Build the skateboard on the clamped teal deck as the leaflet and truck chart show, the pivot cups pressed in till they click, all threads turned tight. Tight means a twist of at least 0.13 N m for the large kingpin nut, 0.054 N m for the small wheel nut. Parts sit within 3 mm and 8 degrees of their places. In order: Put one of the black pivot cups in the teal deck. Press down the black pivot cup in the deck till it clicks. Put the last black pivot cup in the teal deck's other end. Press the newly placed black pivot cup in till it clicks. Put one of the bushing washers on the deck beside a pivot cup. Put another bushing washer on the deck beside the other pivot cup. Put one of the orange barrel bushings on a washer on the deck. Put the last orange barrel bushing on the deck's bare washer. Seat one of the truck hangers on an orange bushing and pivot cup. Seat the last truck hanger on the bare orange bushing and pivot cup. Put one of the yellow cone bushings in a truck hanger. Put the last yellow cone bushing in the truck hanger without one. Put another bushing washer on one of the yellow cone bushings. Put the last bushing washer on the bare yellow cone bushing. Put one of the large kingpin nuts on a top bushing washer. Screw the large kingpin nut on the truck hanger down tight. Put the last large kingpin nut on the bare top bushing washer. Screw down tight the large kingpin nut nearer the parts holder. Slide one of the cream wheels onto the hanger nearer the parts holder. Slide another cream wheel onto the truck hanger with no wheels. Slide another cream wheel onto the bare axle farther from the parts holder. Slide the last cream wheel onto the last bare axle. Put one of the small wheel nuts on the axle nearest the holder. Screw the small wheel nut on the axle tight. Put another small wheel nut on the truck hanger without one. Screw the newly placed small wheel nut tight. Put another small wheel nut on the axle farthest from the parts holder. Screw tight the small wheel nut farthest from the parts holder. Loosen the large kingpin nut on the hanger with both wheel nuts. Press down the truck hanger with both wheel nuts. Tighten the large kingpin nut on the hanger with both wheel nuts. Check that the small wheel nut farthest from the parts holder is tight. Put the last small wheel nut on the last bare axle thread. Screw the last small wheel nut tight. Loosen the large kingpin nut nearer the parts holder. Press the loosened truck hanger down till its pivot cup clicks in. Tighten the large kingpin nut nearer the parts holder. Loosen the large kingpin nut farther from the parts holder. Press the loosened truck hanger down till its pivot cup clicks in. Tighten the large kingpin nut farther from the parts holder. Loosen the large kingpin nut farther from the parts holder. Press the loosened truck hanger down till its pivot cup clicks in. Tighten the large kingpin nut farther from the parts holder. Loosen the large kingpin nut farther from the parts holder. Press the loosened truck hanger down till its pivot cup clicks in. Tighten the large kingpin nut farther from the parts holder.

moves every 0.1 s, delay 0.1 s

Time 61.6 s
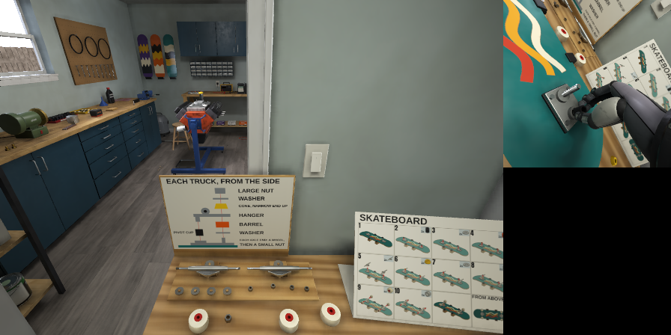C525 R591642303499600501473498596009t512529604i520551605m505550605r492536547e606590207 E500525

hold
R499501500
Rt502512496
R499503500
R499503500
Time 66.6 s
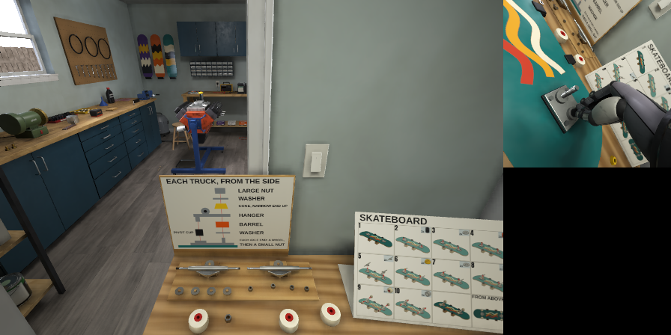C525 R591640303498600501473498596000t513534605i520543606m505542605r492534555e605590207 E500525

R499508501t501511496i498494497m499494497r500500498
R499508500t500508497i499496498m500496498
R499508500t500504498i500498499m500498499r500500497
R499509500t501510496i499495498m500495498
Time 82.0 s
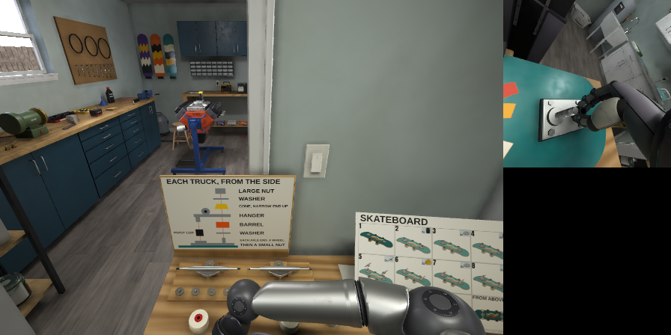C525 R483644301500600501430501428014t513525604i520550605m505552606r492536547e565580299 E500525

Rt500497500i500506500m500505500r500499504
Rr500499505
Rr500499504
R499498500r500499504
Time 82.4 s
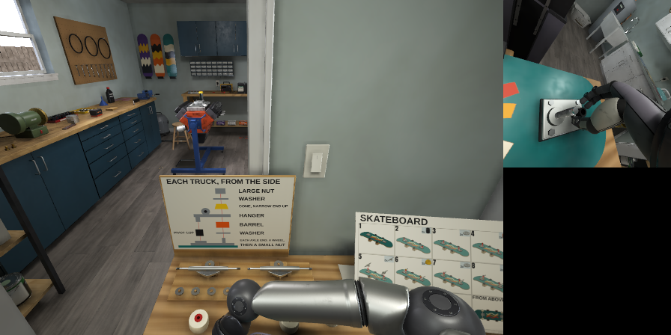C525 R483644301500600501430501428026t513520605i520558605m505559606r492534552e565580299 E500525

R499495500r500500502
R499491500
R499489501
R499490501
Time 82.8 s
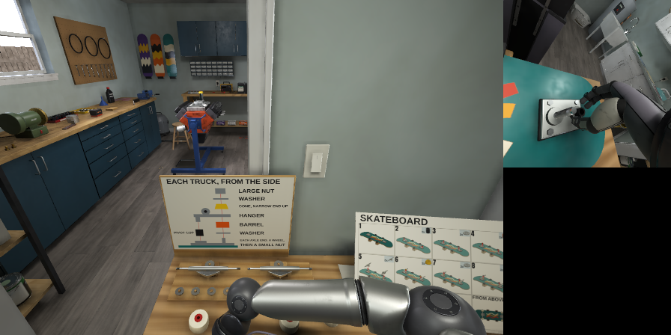C525 R483643302500600501430501428026t513520605i520558605m505559606r492534555e565580299 E500525

hold
hold
hold
hold
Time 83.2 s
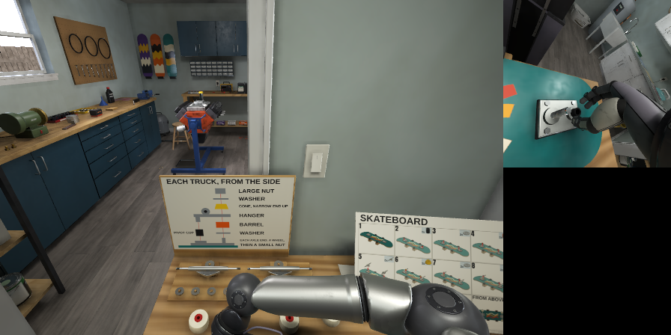C525 R483641302500600501430501428026t513520605i520558605m505559606r492534555e565578299 E500525

Rt500505500i500495500m500494500
hold
Rt500505500i500495500m500494500
Rt500504500i500494500m501494500
Rt500504500i500495500m501494500
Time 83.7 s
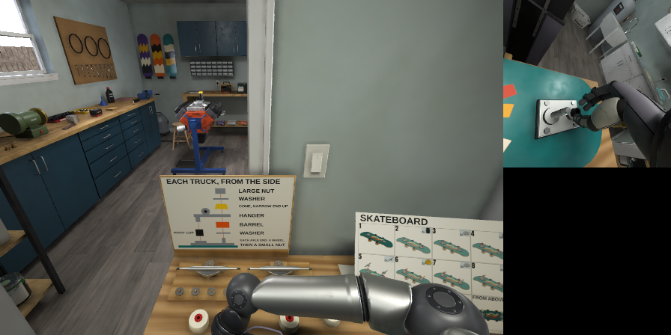C525 R483641302500600501430501428015t513525605i520553605m505553606r492534555e565578299 E500525

Rt500504500i500494500m500494500
Rt500505500i500494500m500494500
Rt500505500i500494500m500494500
Rt500505500i500495499m500495499
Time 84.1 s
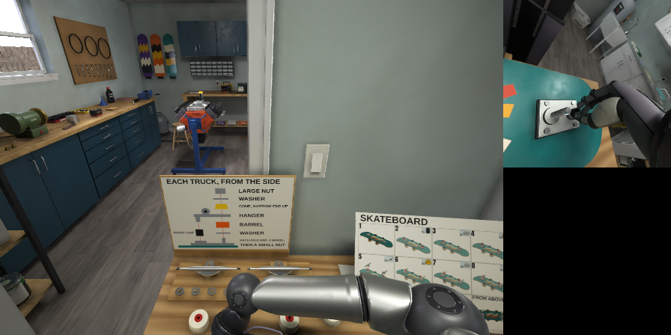C525 R483641302500600501430501428004t513530605i520546606m505546606r492534555e565578299 E500525

Rt500505500i500496499
R499501500t500505500
R499504500t500504498i499497499m500497498
R499506500t501510496i498494498m499495497r500500498
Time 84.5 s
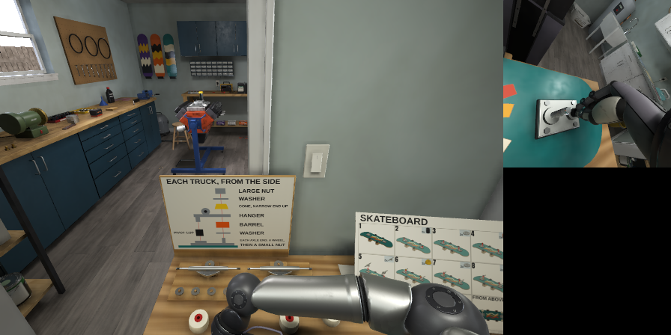C525 R483641302500600501430501428000t513534605i520542605m505542605r492534555e565578299 E500525

R499508499t501510496i498495498
R500508499t500504499i499497500m500497500r500500497
R500510499t501508497i499497499m500497499
R500511500t501509497i499496499r500500498
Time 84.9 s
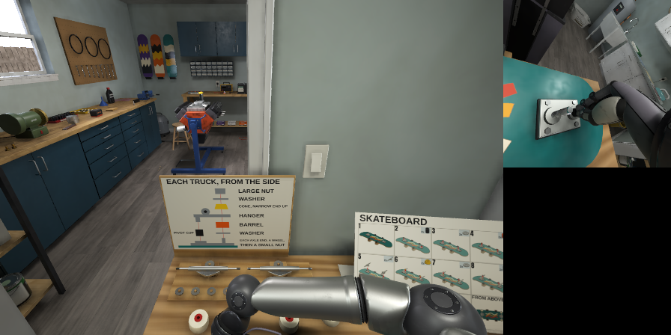C525 R483642303500600502430501428000t513534604i519540605m505540605r492534553e565579300 E500525

Rr500500498
R499507500t501512496i499496498m499496498
R500503500t501513495i498495498r500501498
R500497500t501514495m500495497
R500489500t502515494i498494497m500495497r500501498
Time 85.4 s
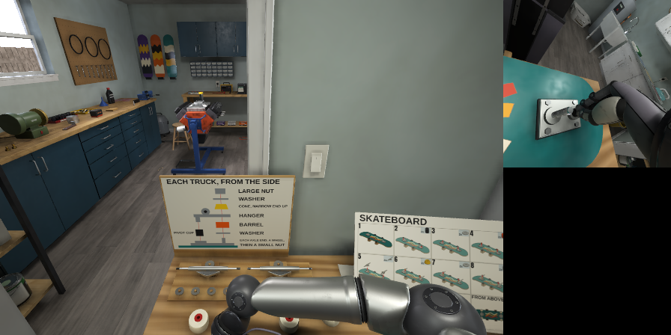C525 R483642303500600502430501428000t513535604i520540605m505540604r492534550e565579300 E500525

R499485500t502515494i498493497
R499487499t502514494r500501498
Rt502515493m499494496
Ri498492496
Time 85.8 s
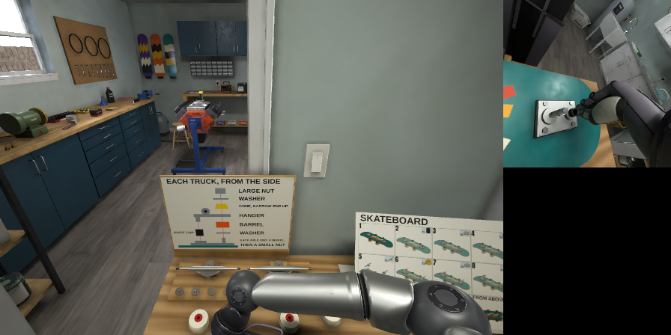C525 R483638302500600501430501428000t513537604i519541605m505540604r492535548e565577299 E500525

hold
hold
R499483499i498492497e501494499
R499469499t501510496i498493498m500496498r500501499e502489498
R500469499t500501499i499497499m501500500r500501498
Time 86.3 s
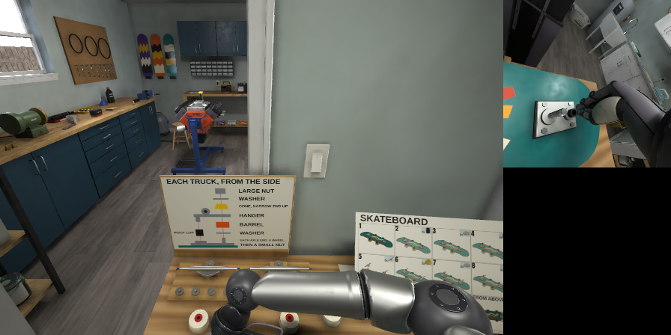C525 R483637302500600501430501428000t513538603i520542605m505539604r492536547e565576299 E500525

R500481499t499500500i500498500m500501501r499500500
Rt500501499r500499502
Rt500503499m499500500r500498503
Rr500499503
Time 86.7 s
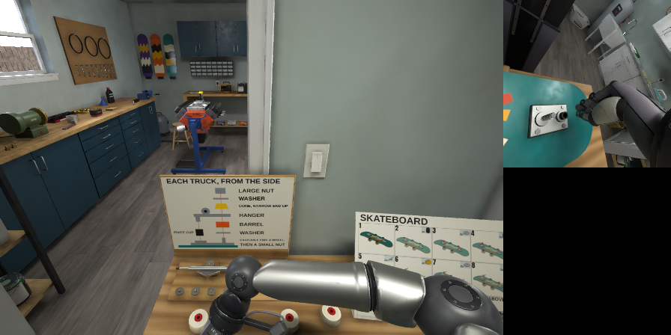C525 R483629302500600501430501428000t513535604i520541605m505541605r491536547e566573298 E500525

hold
Rt500501499i500501500m500499499
Rt499491502i501512503m499495494r500500501
Rt499476503i498530503m499490479r500499502
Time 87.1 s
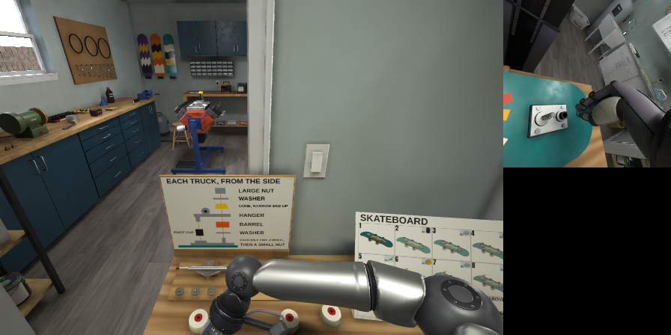C525 R483629302500600501430501428000t513535604i521542605m505541604r491535550e566573298 E500525

Rt498461501i496538501m500493466r500499504
Rt500463498i492535496m501500467r500499504
Rt501474497m501504480r500500504
Ri495513496
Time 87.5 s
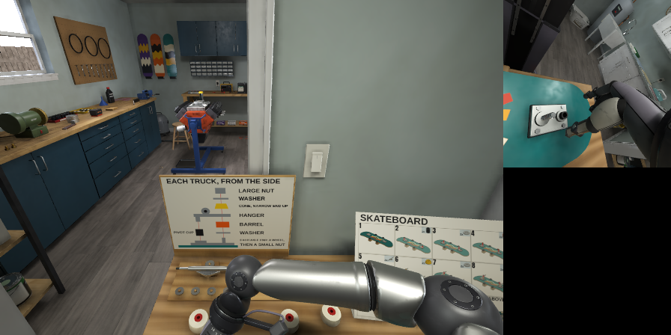C525 R483629302500600501430501428046t512498605i516579607m505533568r491534554e566573298 E500525

Rm500501497
Rm500502497
Rm500501498
R498501503500503500500t500507501i500495500m500501499
R495507519500514500500t500511498i500488493
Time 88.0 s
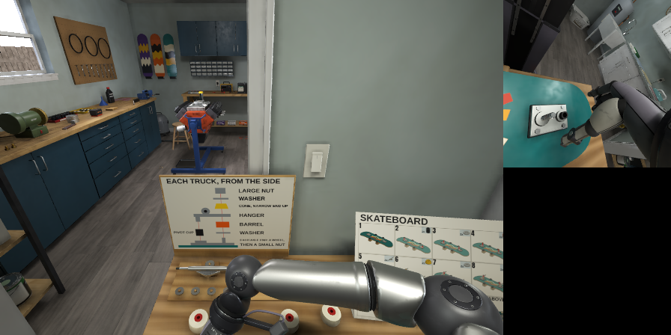C525 R483629302500600501430501428059t513490603i513586605m505536563r491534556e566573298 E500525

R491514537500526500500t500515492i500488491
R489519550500534500500t500513487i500492488
R488521555500537500500t500510488i500493489
R488521556500539500500t500507495i500495497e490506504
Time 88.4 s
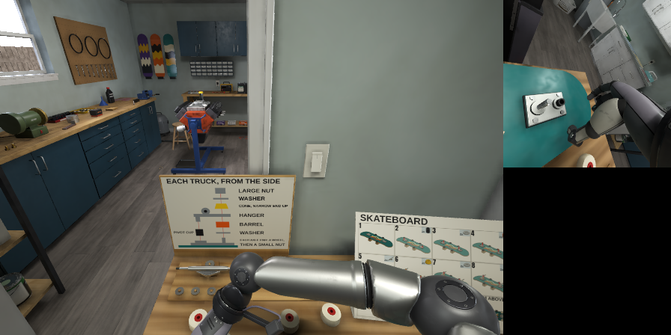C525 R481633312500600501416501446037t513506598i513572597m505537563r491534556e565574299 E500525

R488521556500540501500t500505500i501494499m500500499r500500499
R488521556500540501500t500502499i500499499m500500499r500499500
R488521557501539501500t500502498i500499498m501500500
R488521557501539500500m500500501
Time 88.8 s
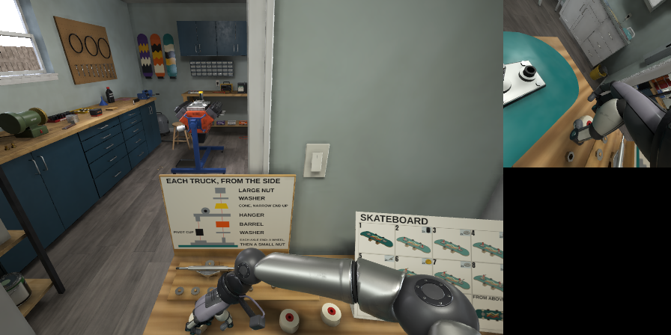C525 R477640330500600500401500488027t513512593i513566593m505537562r491534555e561575300 E500525

R488521557501539500500t500502499i500496499
R488521557501539500500t501509498i502489497m500500498r500501498e460502507
R488521557501540500500t500501500i500498500m500500499r500501500e457507505
R488521556501539500500t501506499i501495499m500500499r500500499e451511503
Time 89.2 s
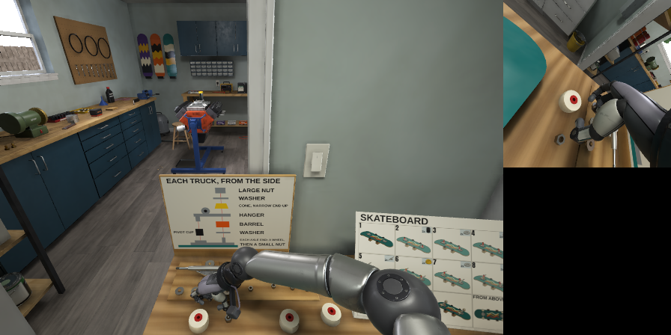C525 R473647349500600499405501532022t513515590i514562591m505537562r491533555e550575302 E500525

R488519552501536501500t500496501i499505502m500500501r500500501e449515501
R491511536501525501500
R495505519501514500500i499504501
hold
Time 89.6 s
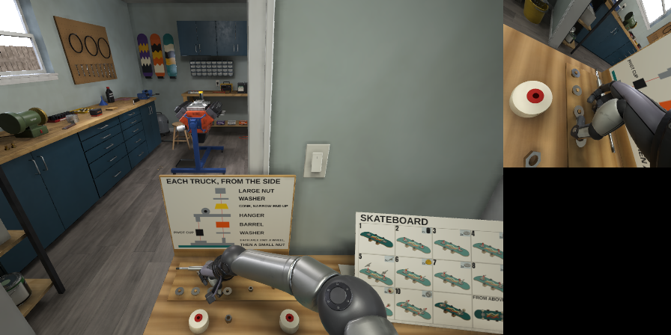C525 R470654366500600499425501567021t514516590i514562592m505537562r491534555e535581303 E500525

hold
hold
R499501499
R497509501
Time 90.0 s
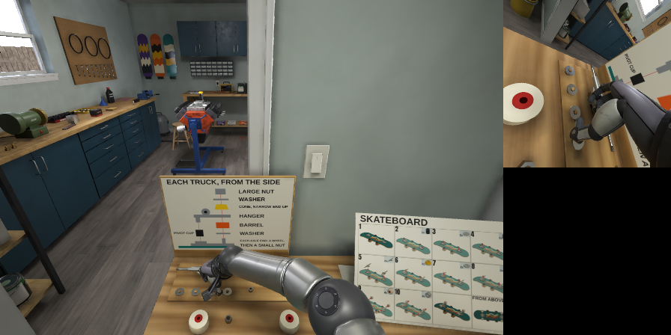C525 R469655368500600499429500570023t514515591i513564592m505537562r491534555e533581303 E500525

R496519504
R496524504
R498523502
R499515500
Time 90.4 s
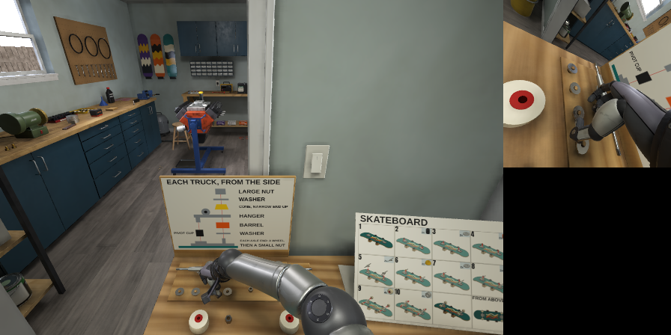C525 R468660369500600499429501570023t514514591i513564592m505537562r491534555e530586302 E500525

hold
hold
hold
hold
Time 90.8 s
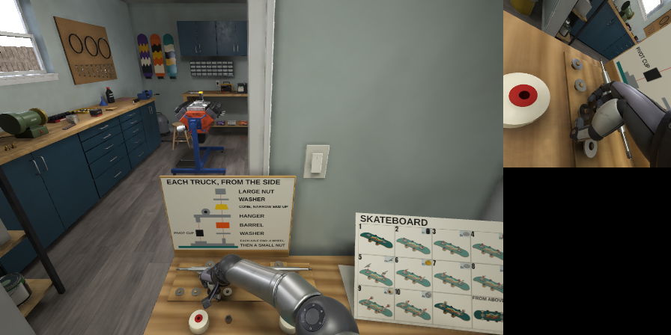C525 R468664369500600499429500570023t514514591i513564592m505537562r491534555e529590301 E500525

Rt500505500i501495500
R500499500
Ri500495500
Ri500495500
Rt500502500i500495500
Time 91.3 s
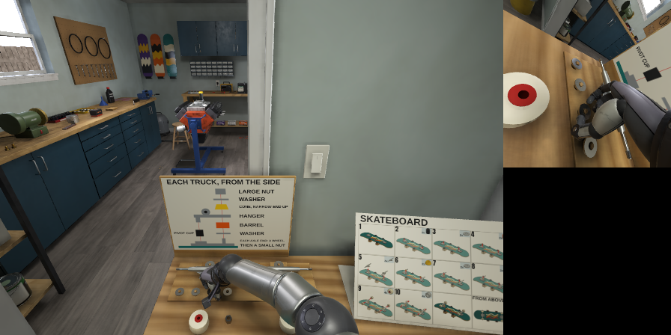C525 R468664369500600499429500570016t514519591i514559592m505537562r491534555e529590301 E500525

Ri501495500
Rt501503500i501495500
R500499499t501503500i501495500
Rt500500499i500498499
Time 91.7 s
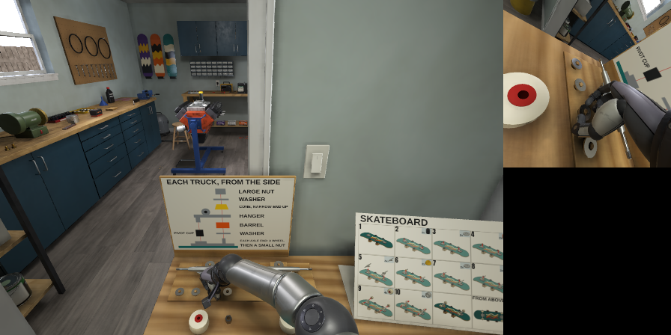C525 R468664369500600499429500570012t514521591i515554592m505537562r491534555e529590301 E500525

Rt500503498i501496497m500500499r500500499
Rt500504498i501495497m500500497r500500497
hold
R500496499t499505498i500493497m500500497
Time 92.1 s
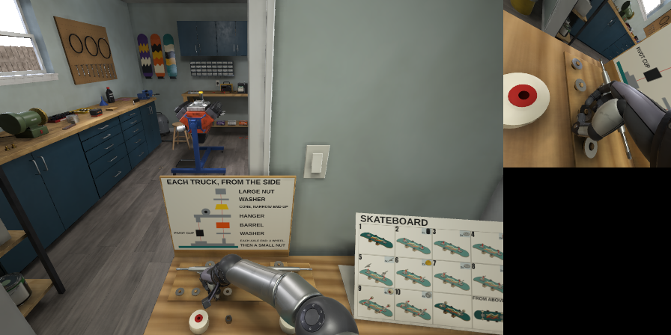C525 R468664369500600499429500570011t515522591i515554592m505537560r491534554e529590301 E500525

R501491500t499505498i501493497m500500497r500500498
R501484500i501493497r500500498
R501479500m500500497r500500498
R500480499t500504499i500495499r500500498
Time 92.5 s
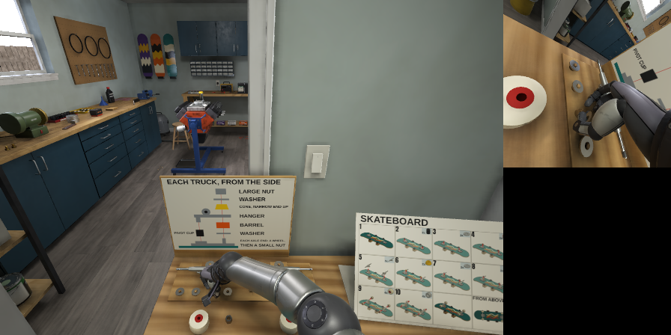C525 R468661370500600500429500570005t514525589i516549590m505537557r491534551e529588302 E500525

R499487498t500503499i500497500m500500498r500501498
Rt500502502i500498503m500500507r500500505
Rt500502501i500498502m500500507
Rt500503502i500497502
